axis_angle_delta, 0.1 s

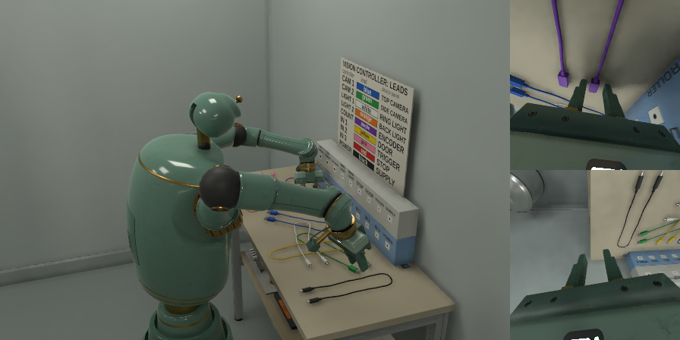R 409 -429 1017, 41 10 -91, -24 97 0, 31. L 570 277 819, -7 -42 -90, 99 -17 0, 30. Base. Camera -135 -1414 1766, 25 88 -40, 96 -28 -3

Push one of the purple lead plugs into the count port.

right position: 0.0 0.0 0.0
left position: 0.0 0.0 -0.3
base: 0.0 0.0 0.0
